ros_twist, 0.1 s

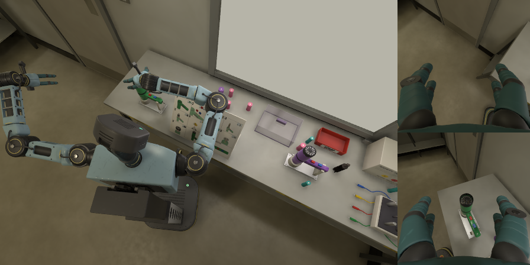R 521 123 1146, 56 56 -61, 71 -71 0, 112, tips 19 -66 131, 19 66 131, -19 66 131, -19 -66 131. L 480 657 1119, 58 15 -80, 26 -97 0, 111, tips 19 64 131, 19 -63 131, -19 -63 131, -19 63 131. Base. Camera -142 -283 1997, 40 6 -91, 10 -100 -2

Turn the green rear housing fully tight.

right_twist: {linear: {x: 0.000, y: 0.000, z: 0.000}, angular: {x: 0.00, y: 0.00, z: 0.00}}
right_gripper: {position: 0.112}
right_thumb: {thumb_x: 0.000, thumb_y: 0.000, thumb_z: 0.000}
right_index: {index_x: 0.000, index_y: 0.000, index_z: 0.000}
right_middle: {middle_x: 0.000, middle_y: 0.000, middle_z: 0.000}
right_ring: {ring_x: 0.000, ring_y: 0.000, ring_z: 0.000}
left_twist: {linear: {x: 0.000, y: 0.000, z: 0.000}, angular: {x: 0.00, y: 0.00, z: 0.00}}
left_gripper: {position: 0.112}
left_thumb: {thumb_x: 0.000, thumb_y: 0.000, thumb_z: 0.000}
left_index: {index_x: 0.000, index_y: 0.000, index_z: 0.000}
left_middle: {middle_x: 0.000, middle_y: 0.000, middle_z: 0.000}
left_ring: {ring_x: 0.000, ring_y: 0.000, ring_z: 0.000}
cmd_vel: {linear: {x: 0.000, y: 0.000}, angular: {z: 0.00}}
